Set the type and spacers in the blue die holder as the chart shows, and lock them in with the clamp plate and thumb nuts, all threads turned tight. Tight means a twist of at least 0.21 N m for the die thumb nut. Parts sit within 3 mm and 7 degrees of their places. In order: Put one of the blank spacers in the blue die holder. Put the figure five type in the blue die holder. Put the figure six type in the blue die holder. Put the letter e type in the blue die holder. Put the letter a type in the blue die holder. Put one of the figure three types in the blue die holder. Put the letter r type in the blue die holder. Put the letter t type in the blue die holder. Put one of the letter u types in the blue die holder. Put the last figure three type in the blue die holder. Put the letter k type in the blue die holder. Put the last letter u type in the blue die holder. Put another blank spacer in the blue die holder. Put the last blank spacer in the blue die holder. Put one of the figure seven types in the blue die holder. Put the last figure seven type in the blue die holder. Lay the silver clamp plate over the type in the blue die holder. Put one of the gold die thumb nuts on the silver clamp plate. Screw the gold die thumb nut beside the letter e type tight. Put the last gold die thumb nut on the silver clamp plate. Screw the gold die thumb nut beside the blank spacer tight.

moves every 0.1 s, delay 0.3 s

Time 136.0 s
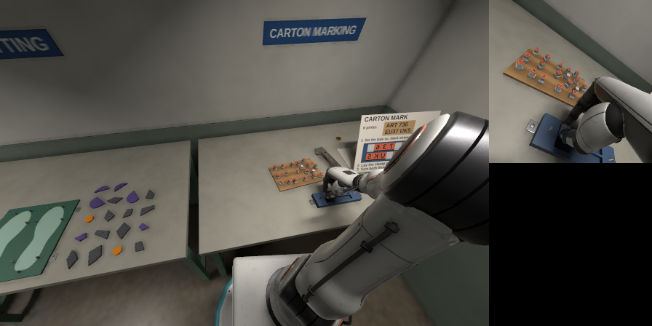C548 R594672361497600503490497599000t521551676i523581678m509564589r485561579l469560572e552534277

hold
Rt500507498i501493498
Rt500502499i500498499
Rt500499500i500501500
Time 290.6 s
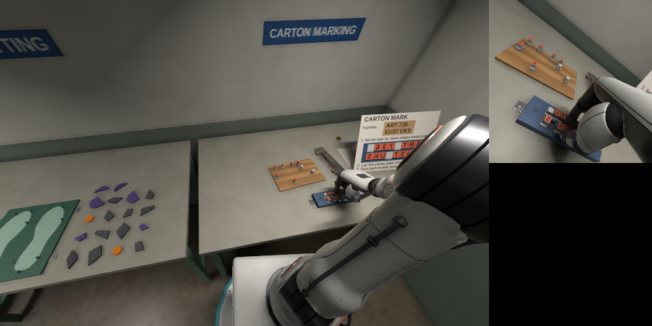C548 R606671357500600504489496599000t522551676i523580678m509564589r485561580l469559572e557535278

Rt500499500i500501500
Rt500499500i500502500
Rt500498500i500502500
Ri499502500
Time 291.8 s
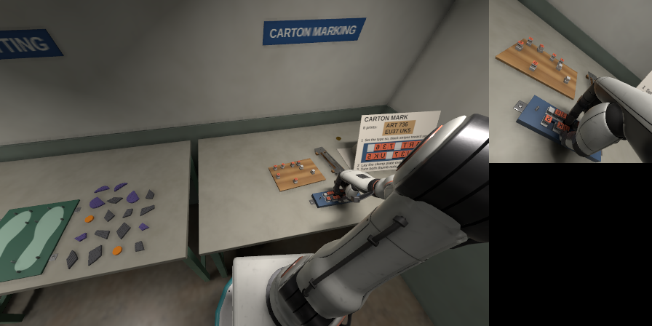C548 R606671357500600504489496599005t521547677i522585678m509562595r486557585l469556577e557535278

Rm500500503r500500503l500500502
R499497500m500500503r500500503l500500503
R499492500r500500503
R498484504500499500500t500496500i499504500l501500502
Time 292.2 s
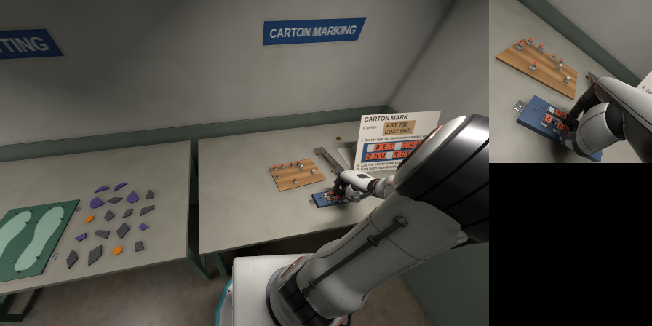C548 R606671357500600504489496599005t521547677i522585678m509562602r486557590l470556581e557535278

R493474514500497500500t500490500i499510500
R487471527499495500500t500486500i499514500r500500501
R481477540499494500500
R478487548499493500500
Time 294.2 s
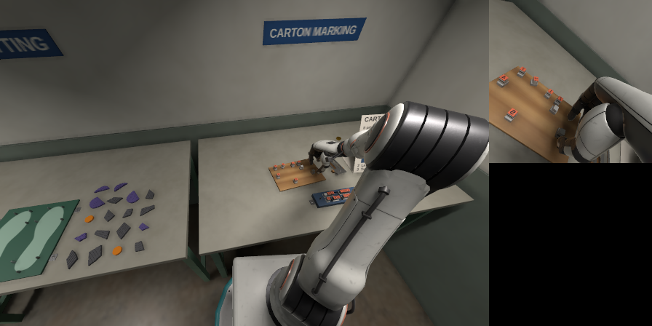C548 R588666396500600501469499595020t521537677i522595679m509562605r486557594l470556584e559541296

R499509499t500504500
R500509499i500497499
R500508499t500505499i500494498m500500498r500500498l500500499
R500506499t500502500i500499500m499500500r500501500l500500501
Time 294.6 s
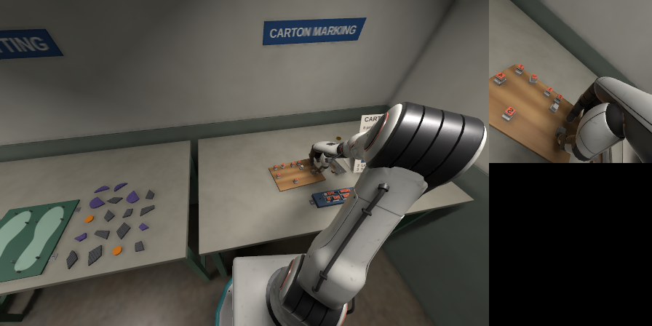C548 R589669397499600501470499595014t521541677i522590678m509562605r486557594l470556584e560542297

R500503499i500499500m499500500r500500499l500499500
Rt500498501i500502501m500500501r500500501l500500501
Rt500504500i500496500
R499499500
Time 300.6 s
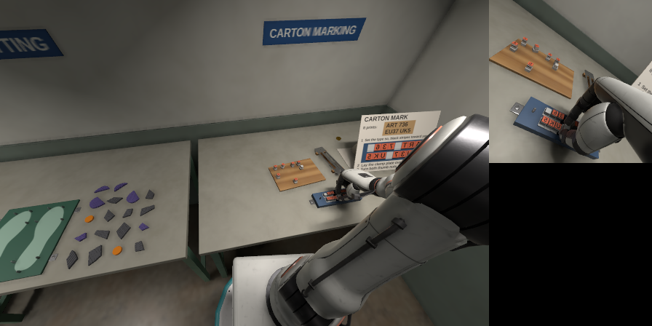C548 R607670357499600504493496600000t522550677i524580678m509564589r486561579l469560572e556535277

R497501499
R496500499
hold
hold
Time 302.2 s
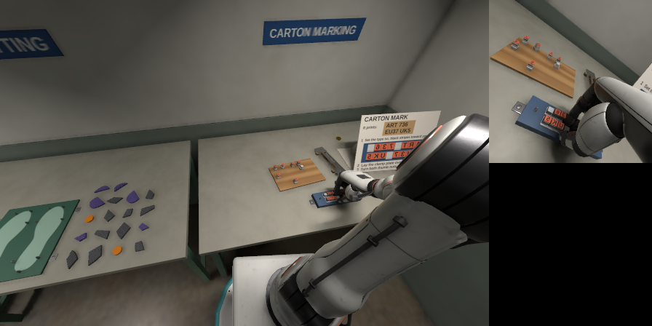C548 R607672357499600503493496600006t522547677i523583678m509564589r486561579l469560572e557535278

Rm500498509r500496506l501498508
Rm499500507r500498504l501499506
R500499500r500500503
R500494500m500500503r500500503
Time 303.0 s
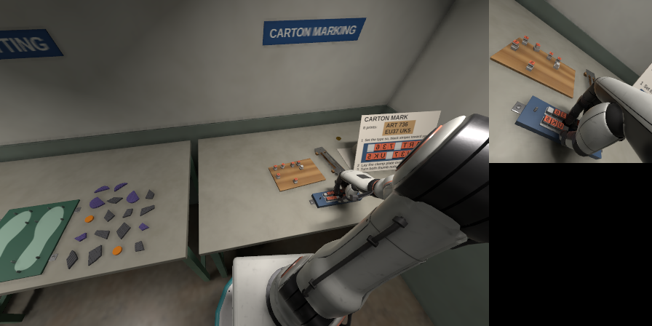C548 R607671357499600503493496600005t522548677i523586678m509562604r486556591l470556584e556535277

R513499487498500500500
R507503493498500500500
R503501497
hold
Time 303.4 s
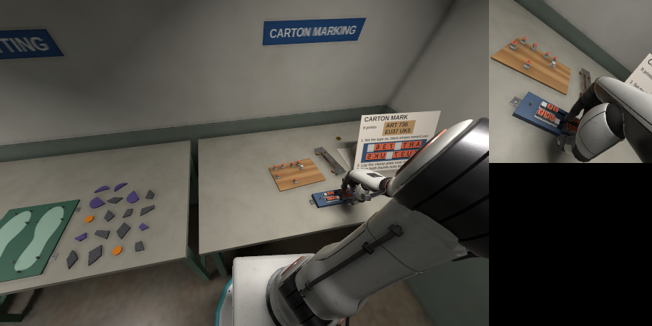C547 R612664352500600502493498600022t522536677i522597678m509562605r486557593l470556584e554534274

hold
R497494503500506500500
R494488507500512500500
R488486515500518500500
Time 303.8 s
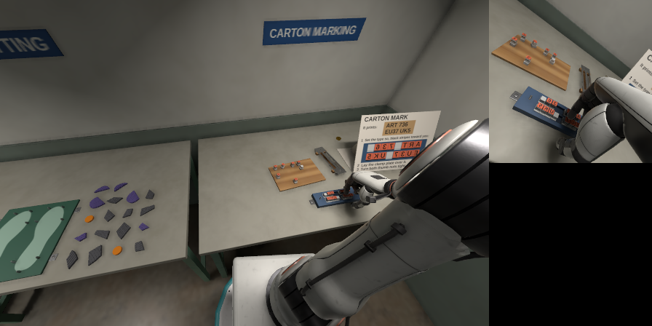C547 R614665350500600500493500600027t521533677i521600678m509562605r486557593l470556584e555534274

R483488522500521499500
R483491521500519499500
R487494516501514499500
R490496513501510499500
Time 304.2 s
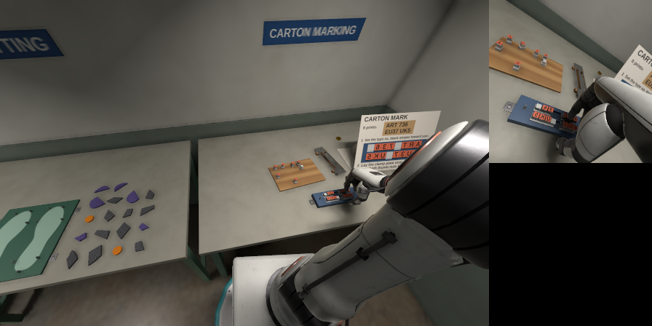C547 R612661353499600500510500599027t521533677i521600678m509562605r486557593l470556584e549533271

R490497512500508500500
R490497512500509500500
R491497512500509500500
R491497511501509500500
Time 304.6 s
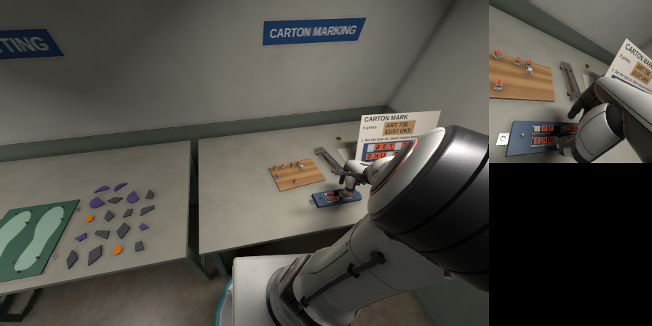C547 R606659361500600500533500594027t521533677i521600678m509562605r486557593l470556584e543532269

R492498511501508499500
R492499510500507499500
R492499510500507500500
R493499509500506500500
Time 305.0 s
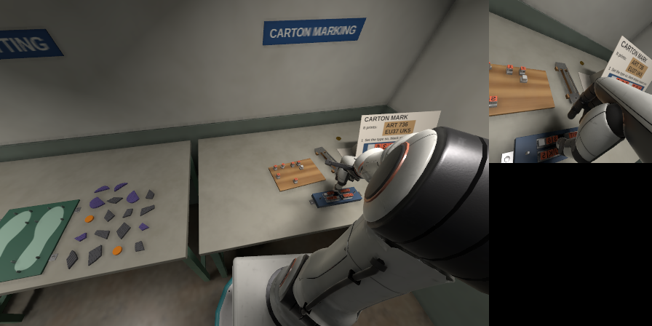C548 R602658366500600500546500589027t521533677i521600678m509562605r486557593l470556584e541532268

R493499508500506500500
R493499509500507500500
R494499509501507500500
R494499509501506500500
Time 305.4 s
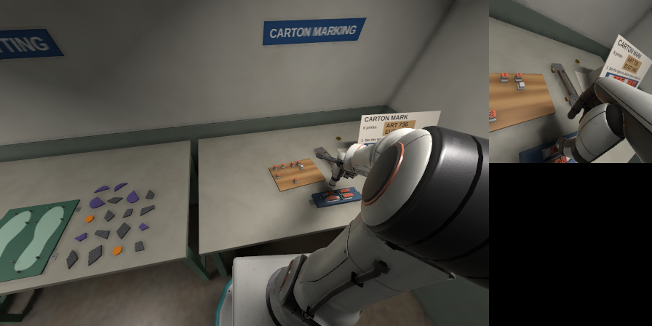C548 R599658370500600500554500584027t521533677i521600678m509562605r486557593l470556584e541532269

R493499510500507500500
R490500514500510500500
R486500519500513499500
R484500522500515499500
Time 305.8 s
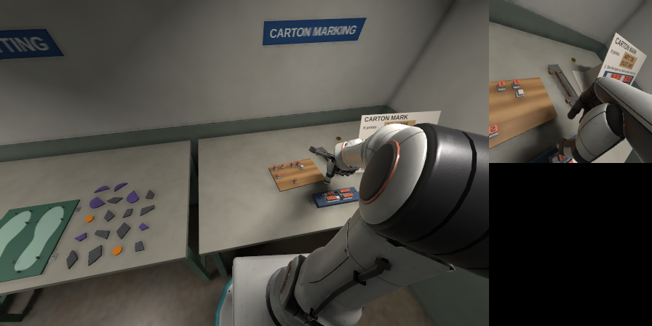C548 R596658374500600500562500578027t521533677i521600678m509562605r486557593l470556584e541532271

R483501524501517500500
R478504531501521500500
R473506538500526499500
R472510538500527499500
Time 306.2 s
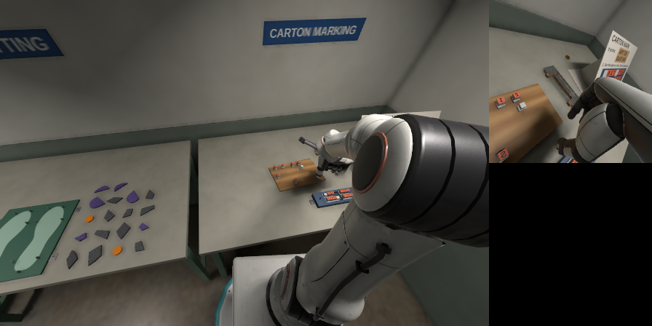C548 R590658382501600500576500565027t521533677i521600678m509562605r486557593l470556584e542533277

R476513531500524500500
R484514520500518500500
R491512511500511500500
R497506504500505501500
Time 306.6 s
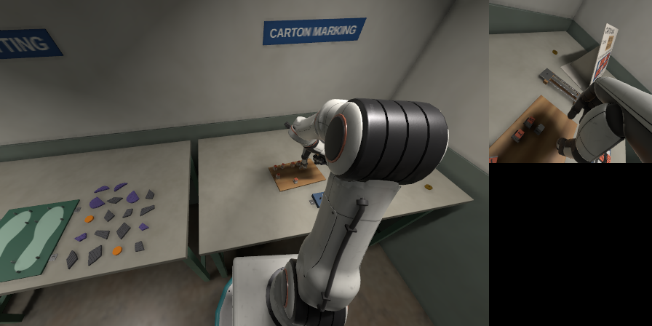C548 R579660397502600500594498533027t521533677i521600678m509562605r486557593l470556584e541538295

R499501500
hold
hold
hold
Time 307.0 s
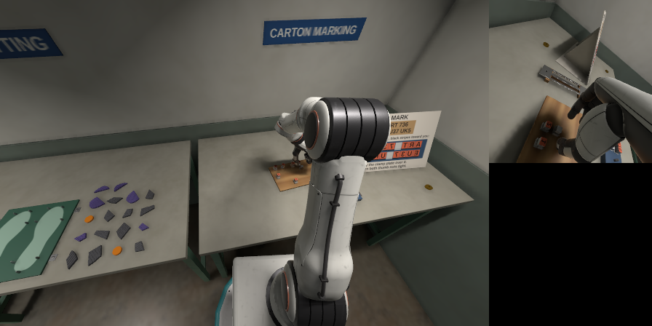C548 R575666403502600500599498514027t521533677i521600678m509562605r486557593l470556584e539544307

hold
R501499499
hold
hold
hold
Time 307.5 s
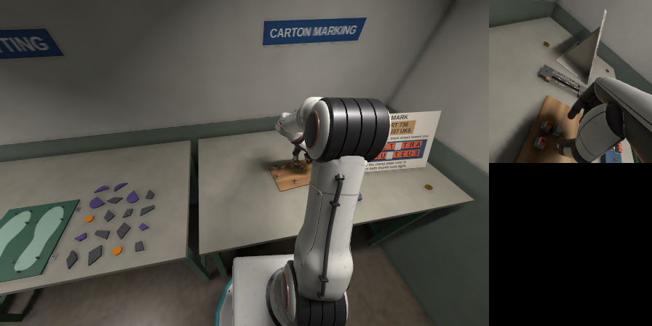C548 R575665403501600500599499514027t521533677i521600678m509562605r486557593l470556584e539544307

R502501501501499500500t500507500i500494500
R503503504501498500500t500512500i500488500
R502504503t500505499i500496499
R501504501t500501500i500498500
R500506499t500503500i500496500
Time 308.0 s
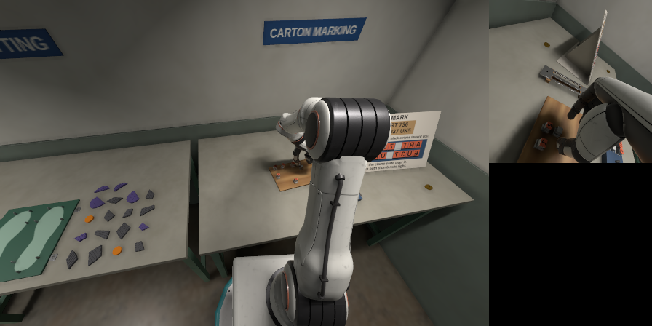C548 R575666404501600500599499516019t521538677i521595678m509562605r486557593l470556584e539544308

R500509499t500503500i500496500
R500509499t500501500i500498500
R500508499t499500500i500498500
R500506499t500504499i500495499m500500499r500500499l501500499
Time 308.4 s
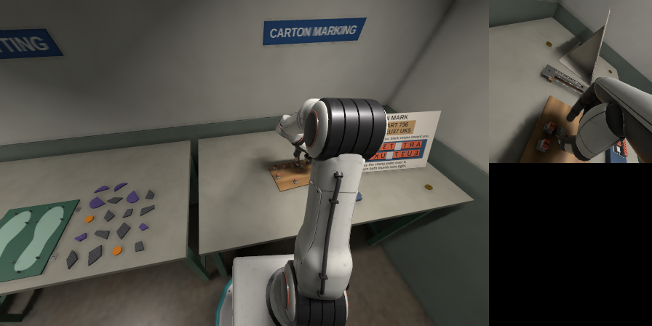C548 R575669404501600500599499516014t521542677i522591678m509562605r486557593l470556584e539545309

R500504499t500501500i500497500m500500501r500500501l501500500
Rt500504500i501495500m499500500
Rm499500501l500500501
R500499499t500504500i501495500
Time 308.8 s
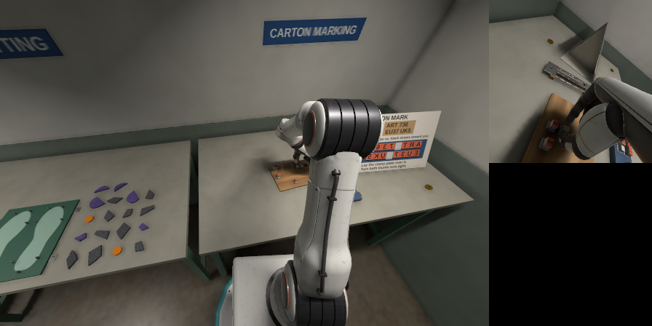C548 R575673404501600500599499516009t521544676i522587678m509562605r486557593l470556584e540546311

Rt500504500i500495500m501500500
Rt500504500i500495500
Rt500504500i500495500
Rt500501500i500498499r500500499
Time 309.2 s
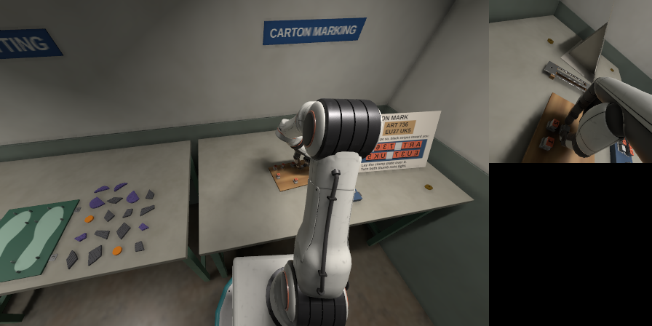C548 R575673404501600500599499516004t521547676i523583678m508562606r486557594l470556585e540546311

Rt501504499i501494498m500500498r500500498l500500498
Rt501508497i502491496m500499495r500500496l501500496
R500498499t501510497i502490497r500500496
R500493499t501511497i501490497m500500495r500500496l501501496
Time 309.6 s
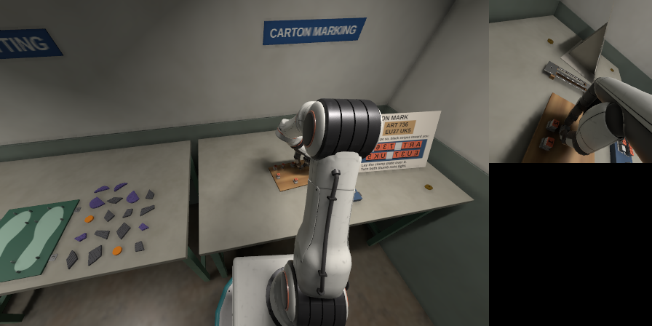C548 R575673404501600500599499516001t521549677i523580679m509562605r486557594l470556585e540546311

R501485498500501500500m500500495r500500496l501501496
R503477495500506500500r500500496
R507473491500512500500t501510497m500500496r499501496l500501497
R514476482500521500500m500500496r499501496l500501497
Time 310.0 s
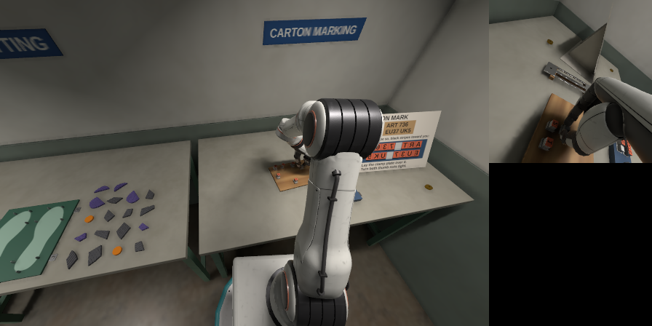C548 R575671404501600500599499516000t521550676i523579678m509561599r486557589l470556580e539546311

R520482474500529500500
R523488470499533500500m500500496r500501496l500501497
R525492468499533501500
R526495467499533501500m500501497l500501498
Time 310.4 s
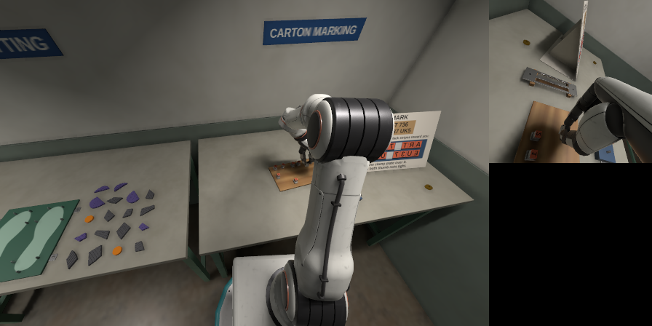C548 R580661399501600501600499492000t521550676i523579678m509561594r486557584l470558576e540543307

R526497466499534500500m500502498r500502498l500501498
R526499467499533500500
R526501466499533500500
R526504467498533501500m500501499r499502499
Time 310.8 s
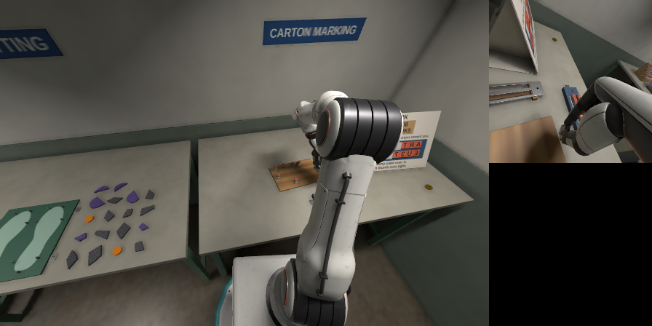C548 R590657386501600501583500445000t521550676i523579678m509562591r486558581l469559573e544544308

R525506468498533501500
R522508471499531500500
R518509476499527500500
R512510484499519500500
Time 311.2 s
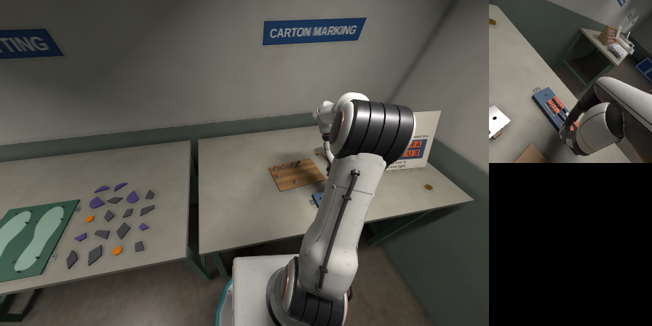C548 R602658372500600500546500411000t521550676i523579678m509564590r486560579l469560572e552547310

R506509491500512500500
R501505496
R500501498499501500500
hold
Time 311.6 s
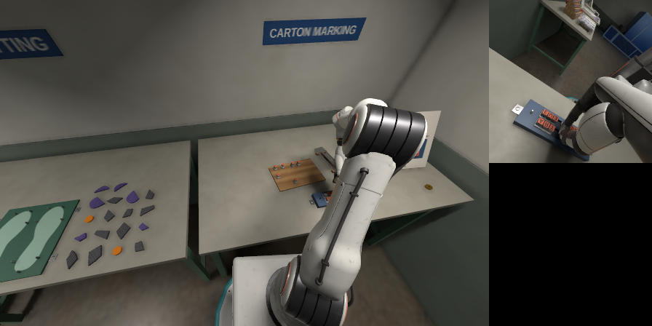C548 R608662363500600500513500401001t521550676i523579678m509565589r486561579l469560572e560550312

hold
R500500499
R501502499501499502500
R502503500501498503500
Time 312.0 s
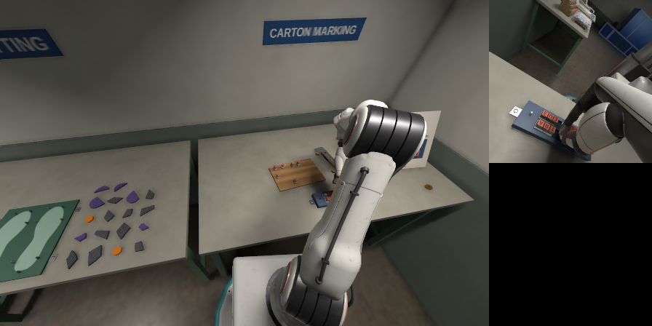C548 R609663363500600499510499400001t521550676i523579678m509565589r486561579l469560572e561551313

R503504500501497504500
R502505500501497504500
R502505499500498503500
R501504499
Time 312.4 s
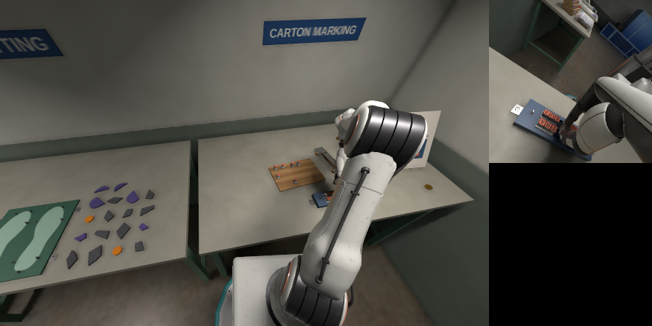C548 R609665363496600500513500401001t521550676i523579678m509565589r486561579l469560572e562552313

R500504499
R500505499501500500500
R500505499
R500504499
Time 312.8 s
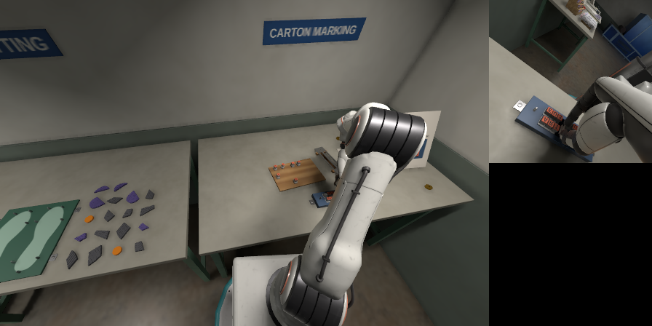C548 R610667363493600500514501401001t521550676i523579678m509565589r486561579l469560572e563553314

R499503499
R499503499
R499503498
R499504498
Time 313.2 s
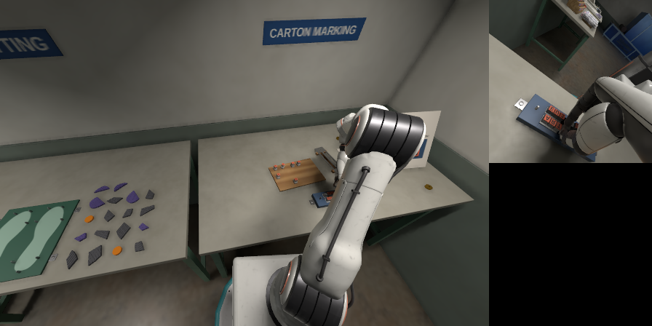C548 R610669363493600500514501401001t521550676i523579678m509565589r486561579l469560572e564553314

R499504498
R499504499
R500502500
R501500500
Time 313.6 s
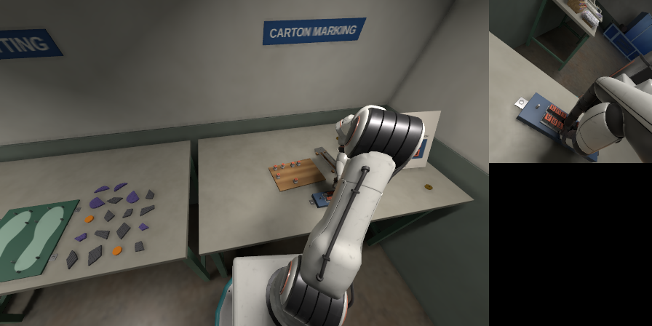C548 R610671363493600500514501401001t521550676i523579678m509565589r486561579l469560572e564554315

R501499499
Rt500508498i501493498
Rt500503499i500497499
Rt500499500i500501500
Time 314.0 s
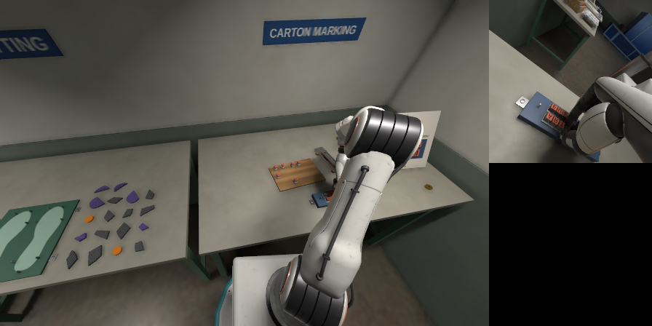C548 R610672363493600500514501401001t521550676i523579678m509565589r486561579l469560572e564554315

Rt500499500i500501500
Rt501498500i500502500
Ri500502500
Rt500497500i499503500
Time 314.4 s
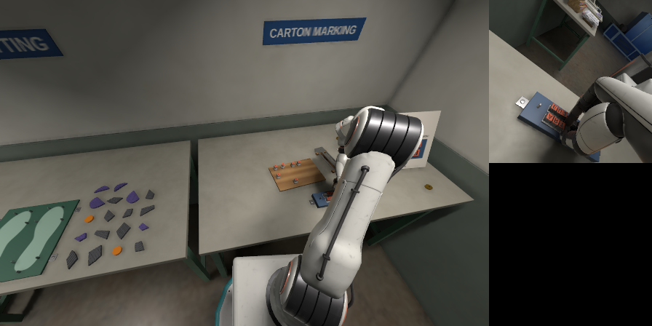C548 R610672363493600500514501401003t521548677i523580678m509564589r486561579l469560572e564554315

Rt500499500
Rt500501500
Ri500503500m500497505r501498506l500498505
Rm500499505r501498505
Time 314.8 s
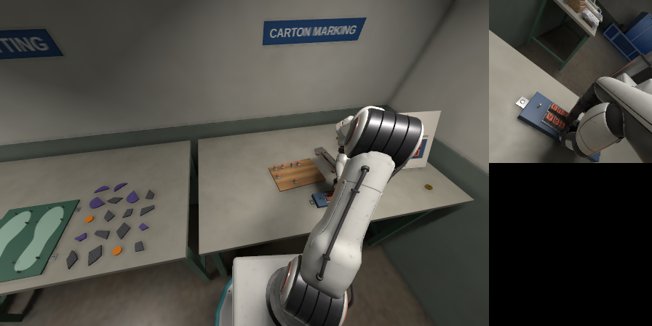C548 R610672363493600500514501401007t521546677i522582678m510564589r486561579l469560572e564554315

Rm499500508r501497510l500497508
Rm499500505l500500505
Rm500496507r499500505l500501504
Rm500498506r499500503l501500502
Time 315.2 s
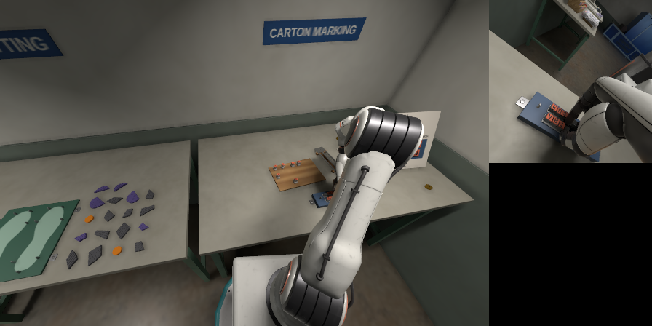C548 R610672363493600500514501401006t522547677i522585678m510563594r487559584l469558576e564554315

Rm500500507r499500503l501500502
Rm500501503
Rm500501502r500500502l500499502
R499499499
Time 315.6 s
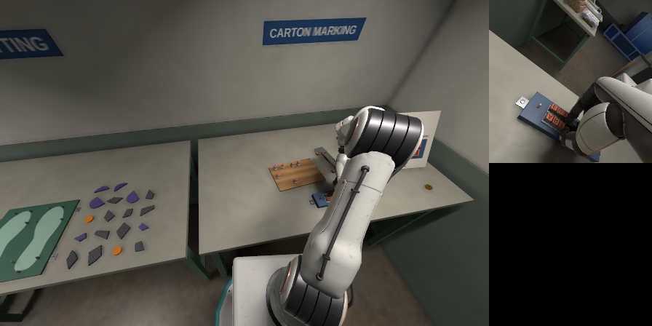C548 R610672363493600500514501401005t522547677i523586678m509560602r486558591l469557582e564554315

Rl501499501
Rl501499501
hold
hold
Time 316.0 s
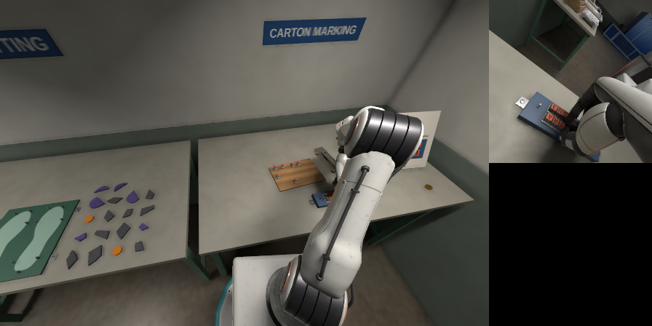C548 R610672363493600500514501401005t522547677i523586678m509562605r486557593l469556584e564554315

R500493499
R499485500500498500500t499498500i499502500
R494481503500489500500t500492500i499508500
R487481506499478499500t500487500i499513500
R481484509499471499500t500488500i499513500
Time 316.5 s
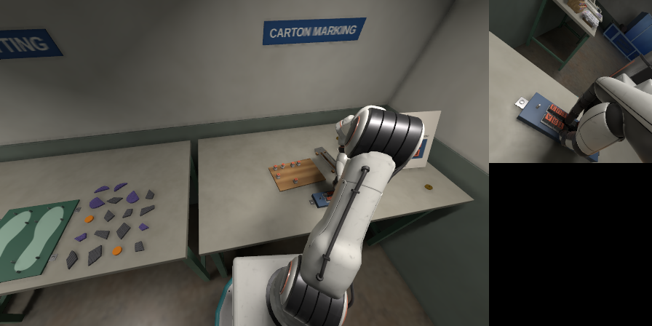C548 R610670363493600500515501401005t522547677i522586678m509562605r486557594l470555584e564554315

R477486511500466499500t500492500
R475489513500465499500i500503500
R475490513500466499500
R473492514501466499500
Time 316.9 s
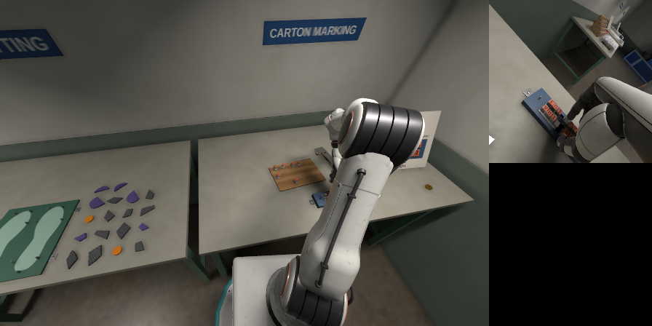C548 R604663366494600497549501413025t521535677i521599678m509562605r486557594l470555584e557548311

R473493514501467499500
R473494514501466499500
R472495514501466500500
R472496514501466500500
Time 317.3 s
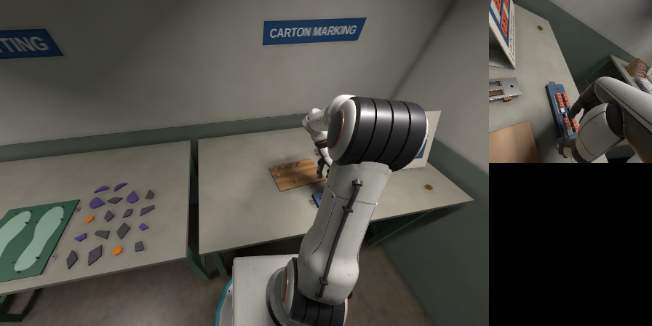C548 R593659372497600495586500449027t521533677i522600678m509562605r486557594l470555584e546541302

R473497514502467500500
R472497514502466501500
R473498513502467501500
R473499514502466501500
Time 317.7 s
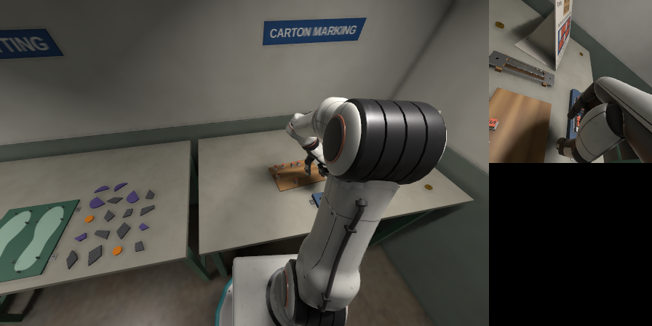C548 R581658379501600495600499500027t521533677i522600678m509562605r486557594l470555584e540537293

R473499514502466501500
R474499514502466501500
R474500514501466502500
R475501514501467502500
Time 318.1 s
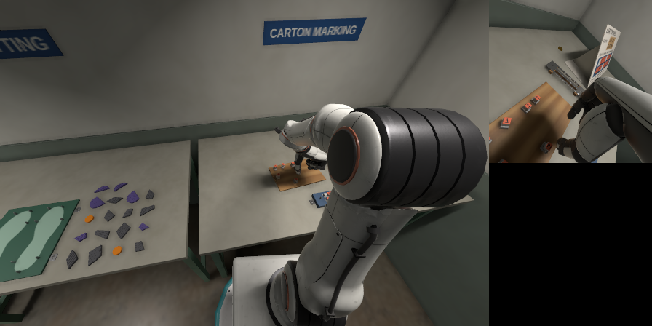C548 R568658386503600496587500550027t521533677i522600678m509562605r486557594l470555584e538534283

R476503513502468502500
R482502510502475502500
R490500506501485502500
R493500505501489502500
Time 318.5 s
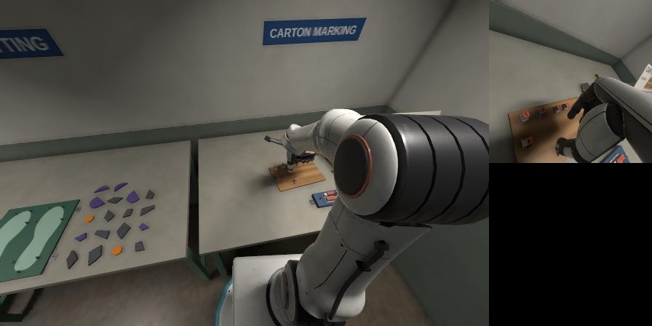C548 R556658392503600498550500587027t521533677i522600678m509562605r486557594l470555584e538533278

R493501504501489502500
R493502504501489502500
R493502505501489502500
R493502504500490501500
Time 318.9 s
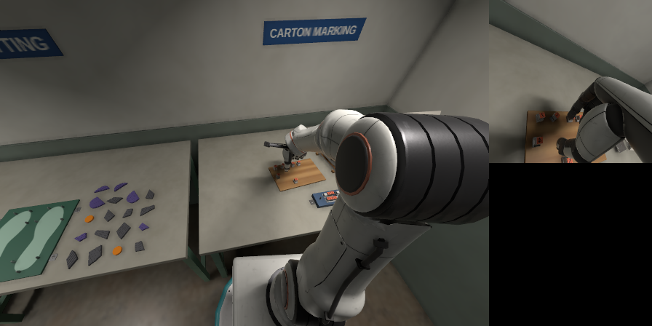C548 R551659395503600500527500596027t521533677i522600678m509562605r486557594l470555584e539533279

R493501504500491501500
R493501504501490502500
R493502503500490502500
R493502503500490501500
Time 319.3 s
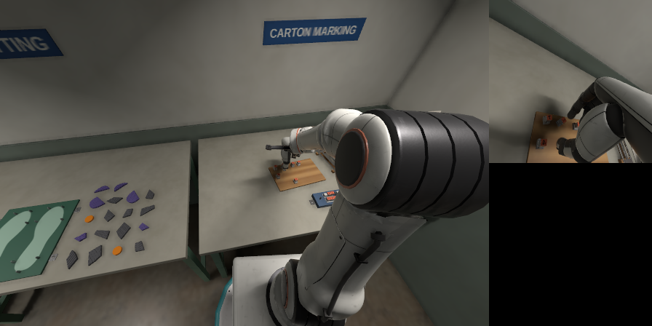C548 R548660397502600500510500600027t521533677i522600678m509562605r486557594l470555584e539533281

R493501504501491501500
R493501504501489501500
R491503504500486502500
R490505505500483502500
